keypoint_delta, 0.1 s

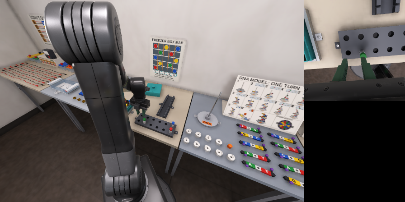R -71 541 483, -1 100 1, 91 1 -41, 31. Base. Camera 1443, 0 67 75, 100 0 0

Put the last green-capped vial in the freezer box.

R518510489501500500501499500 B500500500
